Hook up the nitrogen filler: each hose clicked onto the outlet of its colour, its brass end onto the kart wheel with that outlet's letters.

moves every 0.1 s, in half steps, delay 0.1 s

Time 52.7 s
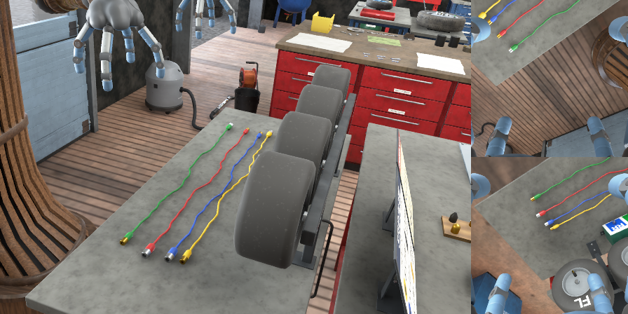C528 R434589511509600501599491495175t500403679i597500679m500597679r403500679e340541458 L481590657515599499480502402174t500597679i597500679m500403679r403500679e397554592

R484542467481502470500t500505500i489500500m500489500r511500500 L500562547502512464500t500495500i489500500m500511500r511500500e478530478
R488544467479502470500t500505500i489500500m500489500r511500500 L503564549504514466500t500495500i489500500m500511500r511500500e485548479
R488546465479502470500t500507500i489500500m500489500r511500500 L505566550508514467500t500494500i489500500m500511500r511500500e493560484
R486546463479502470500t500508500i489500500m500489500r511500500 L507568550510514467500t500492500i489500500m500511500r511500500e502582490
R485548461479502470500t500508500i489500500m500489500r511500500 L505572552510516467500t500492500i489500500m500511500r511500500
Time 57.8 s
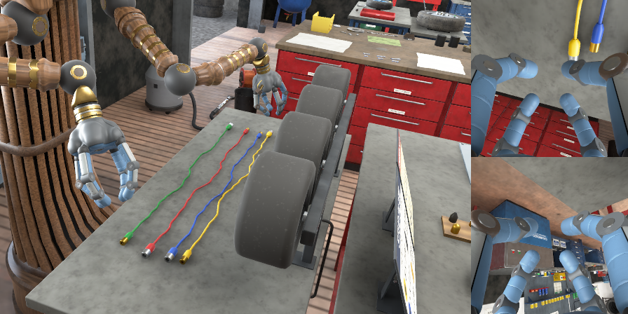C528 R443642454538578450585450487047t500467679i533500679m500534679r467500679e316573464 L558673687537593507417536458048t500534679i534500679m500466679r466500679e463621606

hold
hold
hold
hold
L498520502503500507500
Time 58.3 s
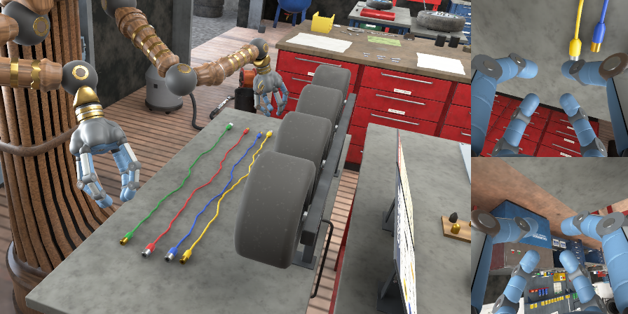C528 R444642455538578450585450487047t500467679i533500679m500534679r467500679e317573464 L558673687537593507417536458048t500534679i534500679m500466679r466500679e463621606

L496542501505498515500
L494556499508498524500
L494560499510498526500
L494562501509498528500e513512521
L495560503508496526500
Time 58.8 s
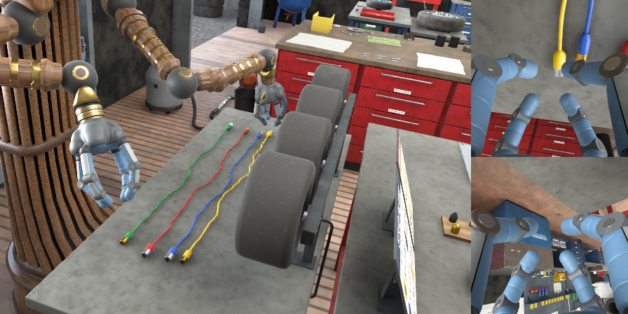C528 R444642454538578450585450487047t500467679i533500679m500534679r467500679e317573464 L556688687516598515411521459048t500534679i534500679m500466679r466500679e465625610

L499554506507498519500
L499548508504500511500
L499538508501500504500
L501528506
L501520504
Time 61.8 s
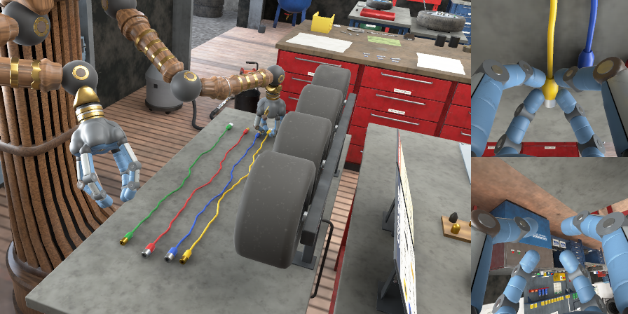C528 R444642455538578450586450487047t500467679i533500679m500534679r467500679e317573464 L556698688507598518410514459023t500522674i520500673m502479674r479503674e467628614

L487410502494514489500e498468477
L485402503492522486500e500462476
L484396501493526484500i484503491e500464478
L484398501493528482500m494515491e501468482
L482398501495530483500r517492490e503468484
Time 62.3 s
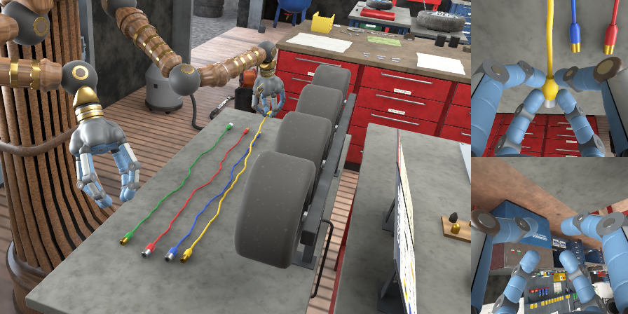C528 R444642455538578450585450487047t500467679i533500679m500534679r467500679e317573464 L553672688523597509406524475023t500522674i520500673m502479674r479503674e466619607

L478398496497530483500e502468486
L470404485497530483500e495468481
L464412471499530484500
L455424453501530484500m493515491
L448442438503532484500e448474448
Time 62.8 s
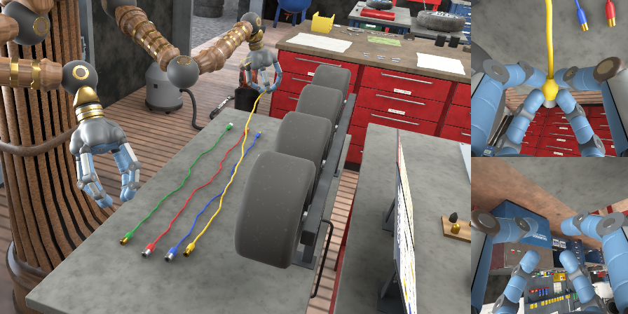C528 R444642455538578450585450487047t500467679i533500679m500534679r467500679e317573464 L546645682540592498408540501023t500522674i520500673m502479674r478503674e462612601

L444464427505532485500r517491490e428466434
L441480418504530487500e413490440
L442494415506528489500e403520452
L442506415508528491500e394536459
L444512417508528491500e390540466
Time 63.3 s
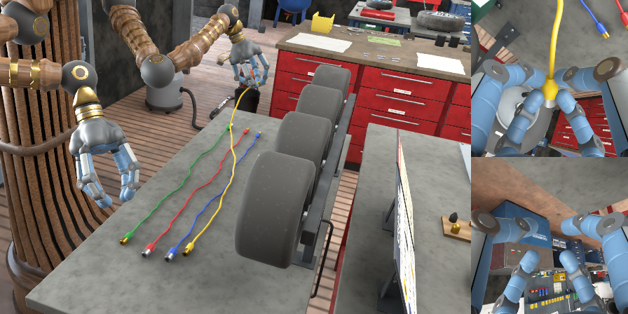C528 R444642454538578450585450487047t500467679i533500679m500534679r467500679e317573464 L532638662550586490418551526023t500522674i520500673m502479674r478502674e443611588

L444512417508526491500m492516491r517491490e387540476
L444512415509526495500e384538479
L444512415511526498500e386536488
L448516414510524500500i484504491r517490490e389532494
L450522414510522500500e392530503
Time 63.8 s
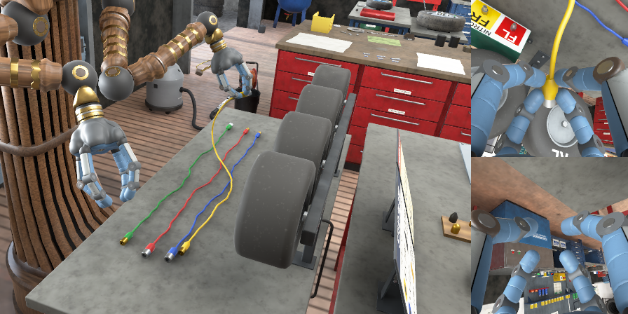C528 R444642454538578450585450487047t500467679i533500679m500534679r467500679e317573464 L517641638553584485432552551023t500521674i520500673m502479674r478502674e412622582

L458532415512522502500m491516491e401530509
L466540415511522504500i484504490e416530515
L478552419511520506500e434528519
L487564425511520508500m491516490
L501574435510518510500
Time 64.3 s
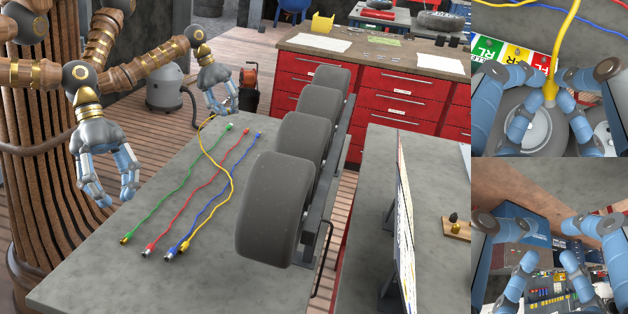C528 R444642454538578450585450487047t500467679i533500679m500534679r467500679e317573464 L507653612547587485444543571023t500521674i520500673m502479674r478502674e384632586

L514580444510518512500
L526586454510518512500e521520510
L535588462510516512500r518489489e533516506
L539586466510514514500m490516490e546514506
L544582467508514514500e557518510
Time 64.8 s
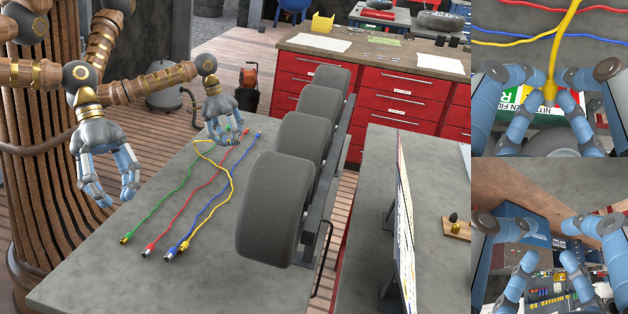C528 R444642455538578450585450487047t500467679i533500679m500534679r467500679e317573464 L512677597534593488452528583023t500521674i520500673m502479674r478502674e391638589

L548572468508514514500e566522516
L550562472508512514500e569512510
L549544476505508509500
L548530480503504507500
L541516485i485505491
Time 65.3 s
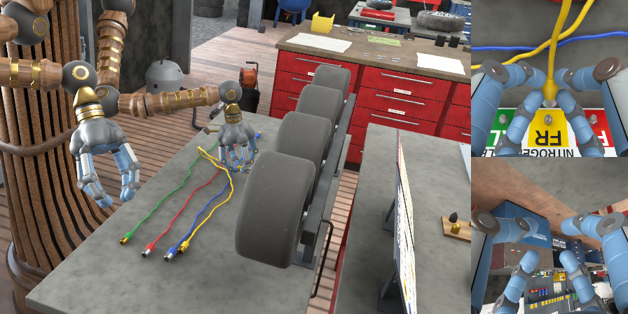C528 R444642454538578450585450487047t500467679i533500679m500534679r467500679e317573464 L525695589521597493458515589023t500521674i520500673m502479674r478502674e408640591

L532506491
L517498497t501493496m489516490r518488489
hold
hold
hold
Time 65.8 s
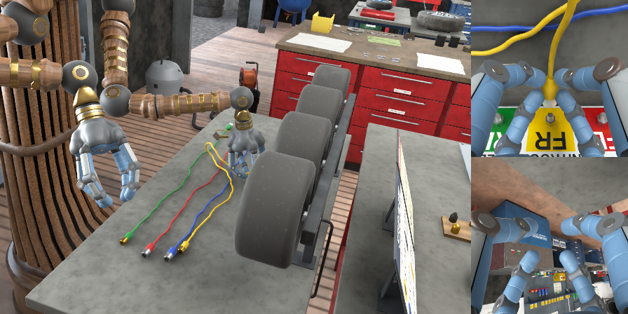C528 R444642455538578450585450487047t500467679i533500679m500534679r467500679e317573464 L530697586520598493458515590023t500521674i520500673m502479674r478502674e412639591

L514498499r519488488
L528498493498498500500
L530498493e531482495
L527498495e527482497
L521496496
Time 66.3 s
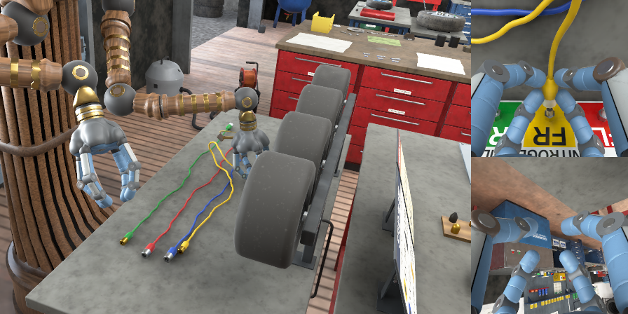C528 R444642454538578450585450487047t500467679i533500679m500534679r467500679e317573464 L536697585520598493457515589023t500521674i520500673m502479674r478502674e418636591

L517496495m488517489
L517498497
L515498497
L509498497i485505491r519487488
Lt501493496
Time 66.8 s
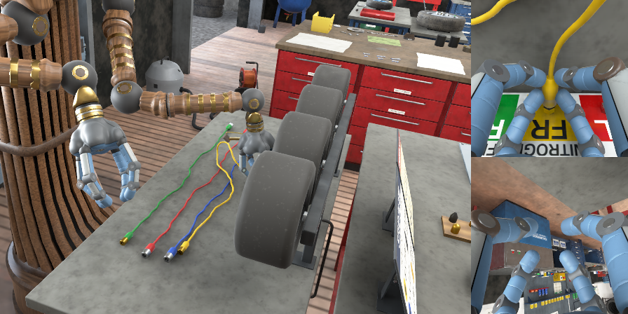C528 R444642455538578450585450487047t500467679i533500679m500534679r467500679e317573464 L540697583520598493457515589023t500522674i520501673m502479674r478502674e422635591

Lt501493496m487516490
Lt501493496
Lt501492496i484505490m487517489r520487487
L506498499t501482489i472504479m488530478r532488476
L511498498t501480487i469504476m488533475r535488472
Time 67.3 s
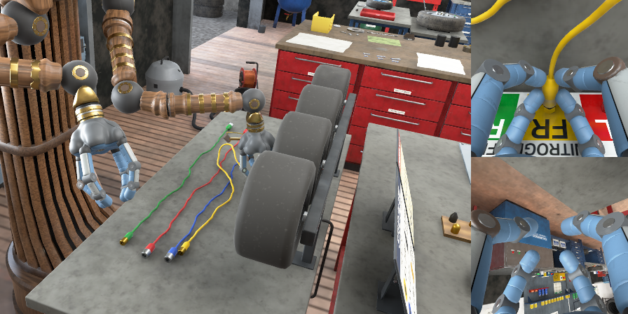C528 R444642455538578450585450487047t500467679i533500679m500534679r467500679e317573464 L540697583520598493457515589023t500522674i520501673m502480674r478503674e422635591

L515498497t501480487r536488472
L517498497t501480487
L519498495t500478485i468498477m497532476r533497475
L521498494
L517498495t500478486r533497475
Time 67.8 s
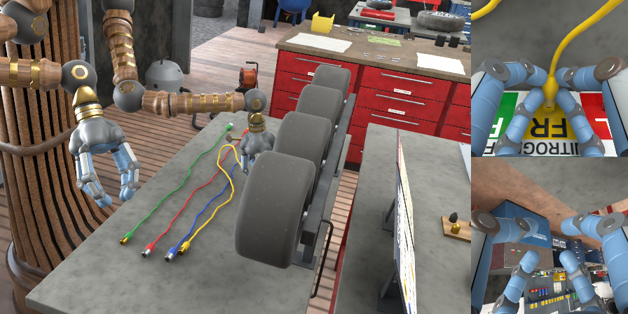C528 R444641455538578450585450487047t500467679i533500679m500534679r467500679e317573464 L542697583520598493457515589022t500523674i520503673m504481673r480504674e425634592

L515498497
hold
hold
L506498499
L500498502
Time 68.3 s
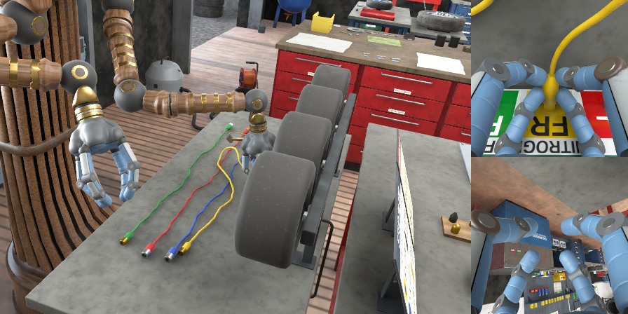C528 R444641455538578450585450487047t500467679i533500679m500534679r467500679e317573464 L542696583520598493457515589022t500523674i521503673m504482673r480504674e425634592

L495498503498500498500
L491498505
hold
L493498503m497533474r534497474
hold
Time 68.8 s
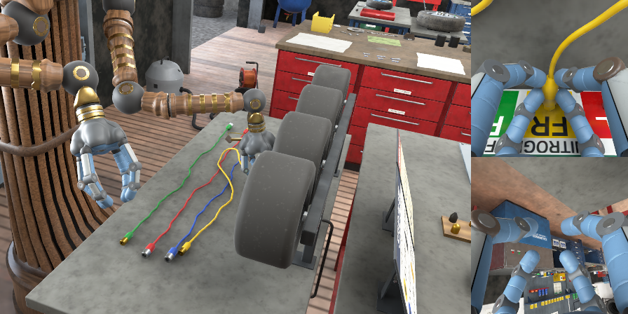C528 R444642454538578450586450487047t500467679i533500679m500534679r467500679e317573464 L542696583521597492457516589022t500521674i520501673m503480674r479503674e423635592

hold
L498498502500500500500
Lt500481487i469501477m498534473r535497473
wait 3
Lt500490494i483501490m499519488r519498488
L495498503t500500501i499500500m500501500r501500500
Lt500501500i501500500m500499500r499500500
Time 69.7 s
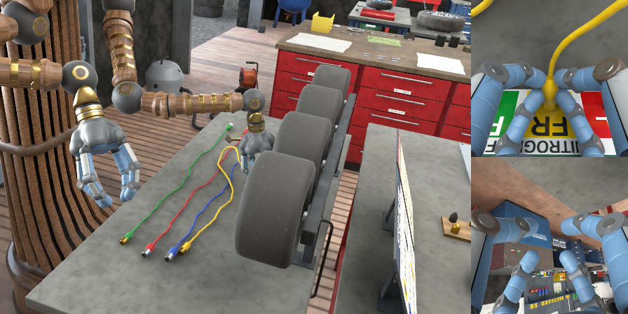C528 R444642454538578450585450487047t500467679i533500679m500534679r467500679e317573464 L542696583521597492457516589023t500521674i520500673m503479675r479503675e422636592

Lt500502500i501500500m500498500r498500500
L497500504i501500499
Lm500499500
hold
Lt500499500
hold
Lr499500500
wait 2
R510512514 L489482506
R522528524500502498500 L476462510m499499500r501500500
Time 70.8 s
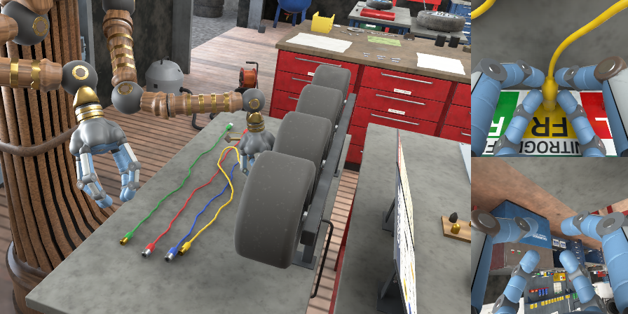C528 R444642455538578450585450487047t500467679i533500679m500534679r467500679e318574463 L541696583521597493457516589026t500523674i522500673m503477675r475503675e421636591

R529540530505508493500 L458446517497496493500t500503501i504500502m499496501r497499501
R532544534513516486500 L441440522492492486500t500507503i508500504m498493502r494498502e425508489
R532542536517522483500 L423442531489490484500t500508504i509500505m498492503r493498503e404516493
R531538534519524483500 L417446542489490482500t500507503i508500504m499494503r494498503e398524504
R531536530521524485500 L435454568491488482500t500505502m499496502r496499502e416528514
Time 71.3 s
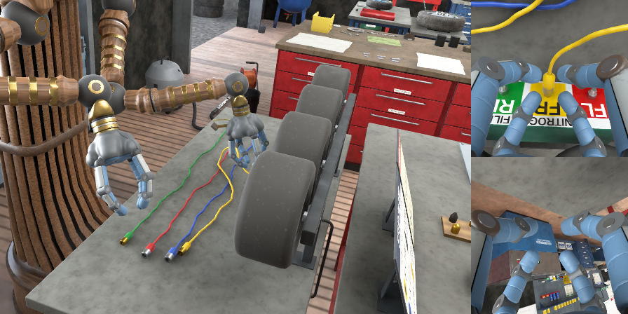C528 R453654463540579453577443471047t500467679i533500679m500534679r467500679e328592462 L526681589532594488455527585040t500530677i529500677m501470677r470501677e399639590

R530534528522526488500 L458458588491486482500i503500501e444526518
R532534528522526490500 L480464600489486484500e471524517
R529532530522526492500 L496468605489486484500m500499500e491522517
R529530530523526496500 L503472606491486484500m500499500e507520516
R530530528523528498500 L509472607493484484500r499500500e518518513
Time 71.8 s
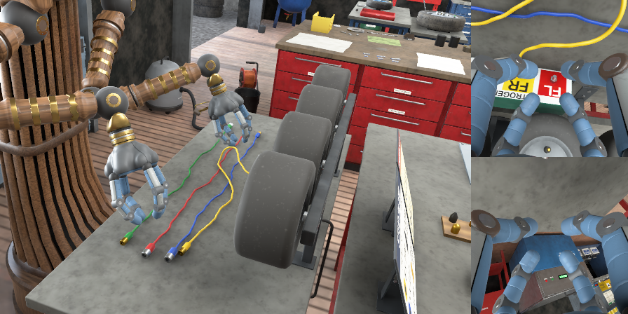C528 R461663470538583460562445444047t500467679i533500679m500534679r467500679e336605463 L519671610548586484451542576046t500533679i533500678m500467679r467500679e391645594

R532530528522528500500 L514472606492484486500i501500500e531514510
R533530530520528504500 L514472606492484488500e541510509
R535530533519526505500 L514472606494484491500e549508509
R537528533515522505500 L516474606495484491500e557506510
R530522528509512504500 L516472606495484491500e565504512
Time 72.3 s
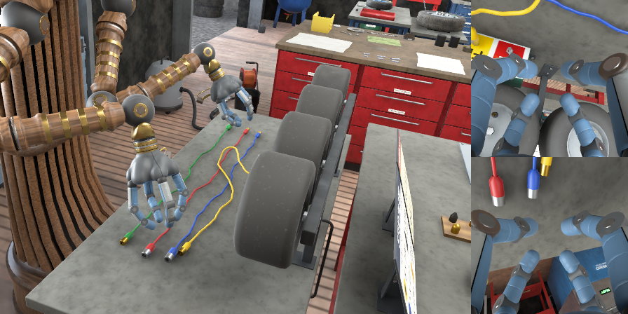C528 R470673478526592471543462418047t500467679i533500679m500534679r467500679e356618465 L524663642561578486446554564047t500533679i534500679m500467679r466500679e404649598

R520514522 L516472604497484493500e571500513
R510506514 L516472604499482496500e578496516
L516472604500482498500e584496519
L516472604500484500500e589494524
L516472604502484500500e588490530
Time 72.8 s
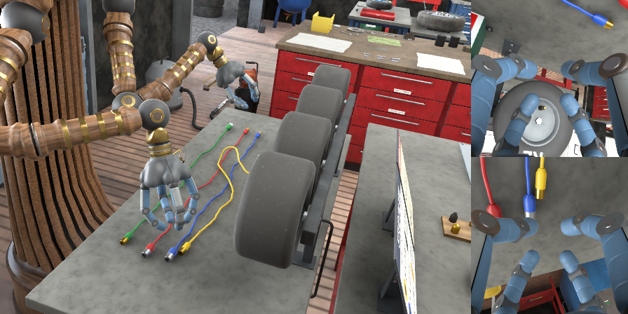C528 R475676482524593472541464416047t500467679i533500679m500534679r467500679e360619466 L529655670566575494439558554047t500533679i534500679m500467679r466500679e428648603

L516472604504484501500e585488534
L516472602504484501500e585488537
L516472602506484501500e584486541
L515472598506484503500e580484543
L515474588506486503500e568484541
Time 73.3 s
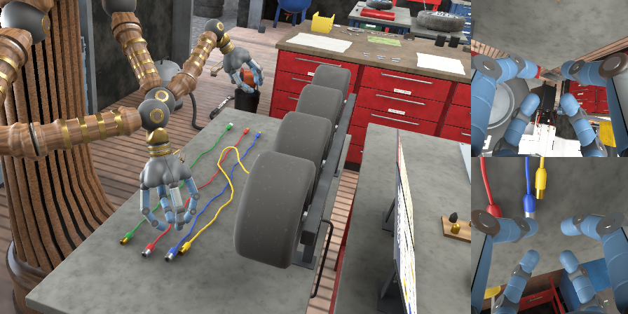C528 R475676482524593472541464416047t500467679i533500679m500534679r467500679e360619466 L533648696564576505431555547047t500533679i534500679m500467679r466500679e448645612

L513478577506490503500e556486538
L509484565504494503500e547488535
L505486550504496501500e534490526
L503492529
hold
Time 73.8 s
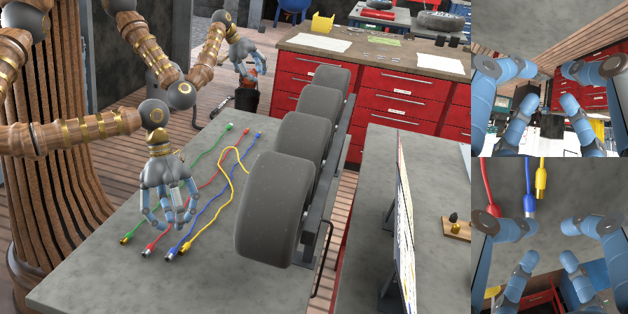C528 R475676482524593472541464416047t500467679i533500679m500534679r467500679e360619466 L536643715561578513426551544047t500533679i534500679m500467679r466500679e464641622

hold
hold
R500518502507502507500
R500538500516502515500
R500546498521500518500e526506505
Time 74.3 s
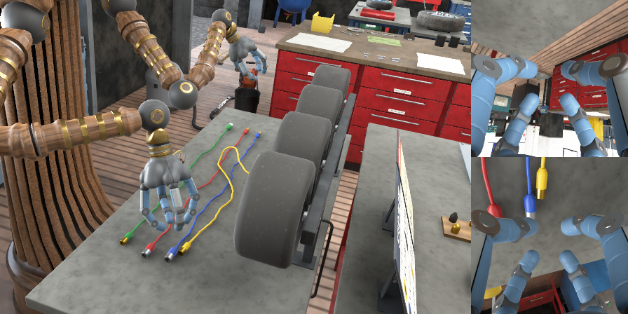C528 R474679482521595476541469414047t500467679i533500679m500534679r467500679e362621466 L536643716561578514426551544047t500533679i534500679m500467679r466500679e464641623

R499546496523500520500
R499546496523500520500
R500546498523500518500
R500546502518500515500
R500544502508500510500e523510508
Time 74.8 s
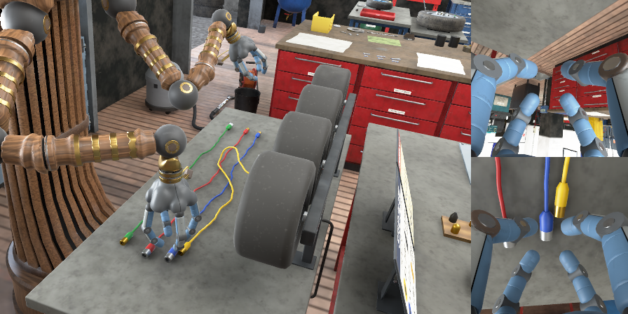C528 R474691481504600495544494411047t500467679i533500679m500534679r467500679e368623468 L537643716561578514426551544047t500533679i534500679m500467679r466500679e464641623

R500536502504500503500
R496524501
R485514505
R474510508i505503503
R466510510i506501503
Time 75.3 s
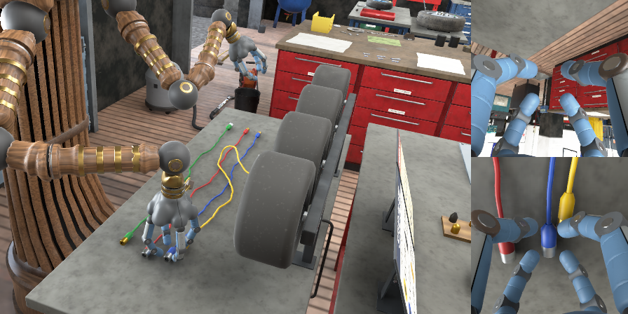C528 R473699482501600501545500411047t500467679i531501677m500534679r467500679e367626470 L536643717561578514426551544047t500533679i534500679m500467679r466500679e464641623

R459512511i504499503
R463510512
R472498511i504500503e486496498
R484480507
R495462503498500502500
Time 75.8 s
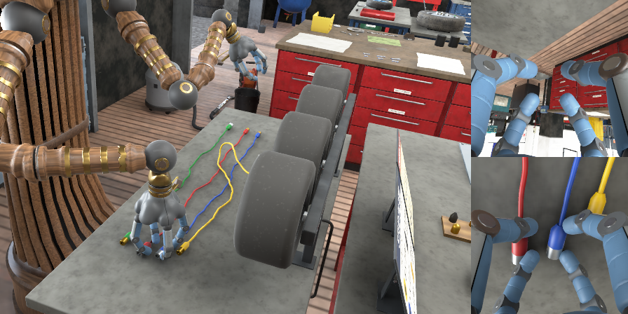C528 R464700485501600500545500410047t500467679i537500681m500534679r467500679e361627469 L537643716561578514426551544047t500533679i534500679m500467679r466500679e464641623

R500448502493500495500i498500499
R501440504486500487500i497500498
R499442504480500484500i497500498e484480489
R499448504477500482500e483480491
R499452506475500479500e481486495
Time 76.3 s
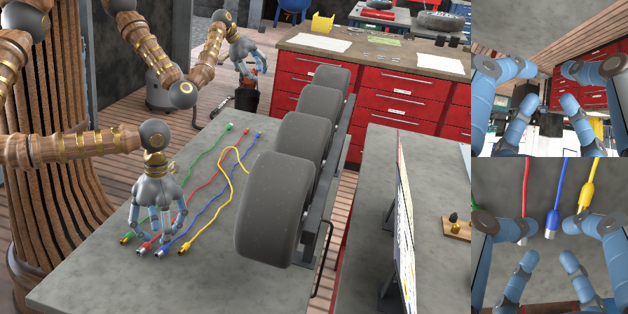C528 R465686484510599488544485411047t500467679i534500679m500534679r467500679e356622467 L537643716561578514426551544047t500533679i534500679m500467679r466500679e464641623

R501454506479500480500e484492497
R501460506484500485500e492492497
R499470504488500490500e499488496
R500484502e502494498
R500494502
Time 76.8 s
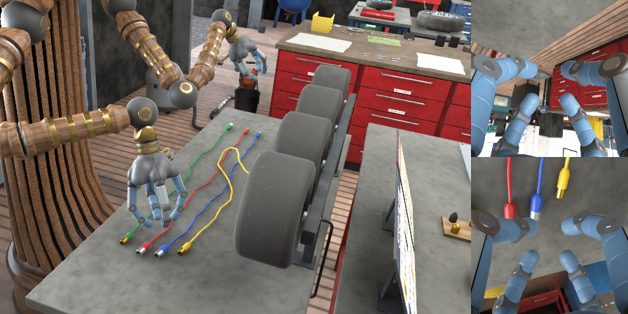C528 R466676485523593473540466415047t500467679i534500679m500534679r467500679e353619466 L537643716561578514426551544047t500533679i534500679m500467679r466500679e464641623

hold
hold
hold
hold
hold
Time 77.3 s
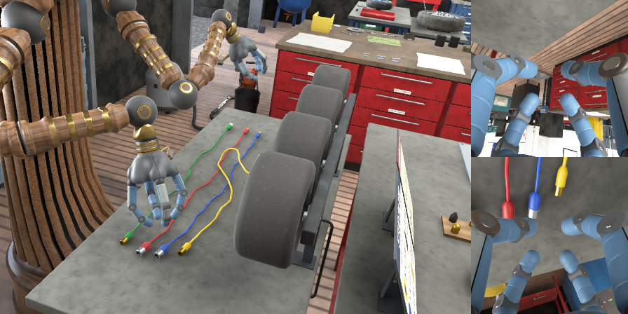C528 R466676485523593473540465415047t500467679i534500679m500534679r467500679e353619466 L537643716561578514426551544047t500533679i534500679m500467679r466500679e464641623

R498498502
hold
hold
R500498502
R502502502500502502500
R505518505503506509500
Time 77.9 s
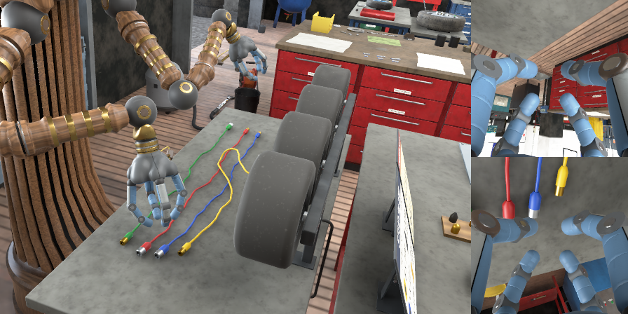C528 R466676484523593473540465415047t500467679i534500679m500534679r467500679e353620466 L537643716561578514426551544047t500533679i534500679m500467679r466500679e464641623

R509536508505508515500
R513546508509512520500
R513548508510516522500e565512510
R511550506510516524500e567510512
R508550503508514524500e562512515
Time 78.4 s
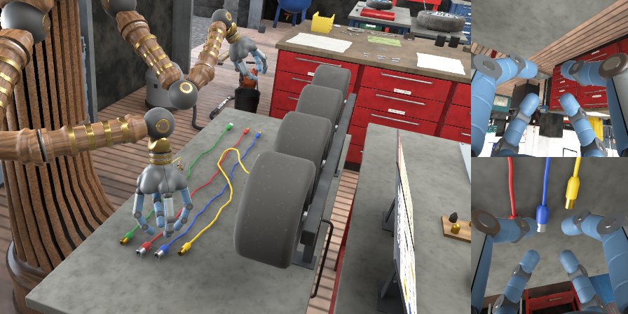C528 R468687486504597478535478409047t500467679i534500679m500534679r467500679e368623468 L537643716561578514426551544047t500533679i534500679m500467679r466500679e464641623

R504548503507512518500e546514514
R498546498504508511500
R497536495
R496528497
R496520499
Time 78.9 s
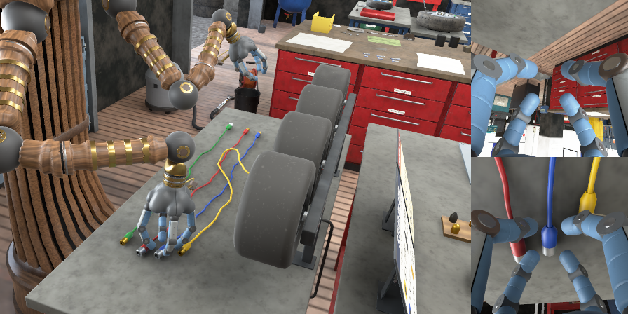C528 R468700485491598483530486406047t500467679i534500679m500534679r467500679e374627471 L537643716561578514426551544047t500533679i534500679m500467679r466500679e464641623

R498514502
Rt500499501
R500510498
R500510498t500497502i503500501
hold
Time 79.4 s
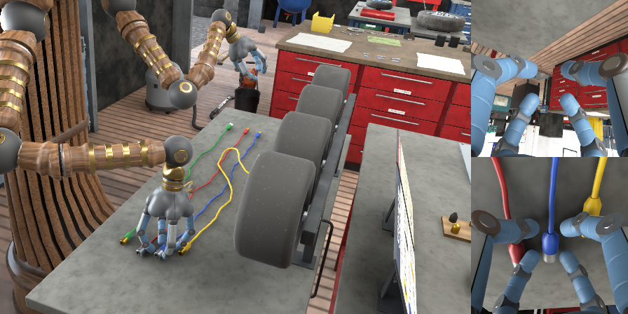C528 R468702486492598484531487406046t500468678i532500678m500534679r467500679e373628471 L536643717561578514426551544047t500533679i534500679m500467679r466500679e464641623

Rt500499502i500500501m500497500r503500500
Rt500501500i497500499m500494498r506500498
Rt500509496i485500493m500483492r517500492
Rt500516492i475500487m500474486r526500486
Rt500516493i477500488m500476487r524500487
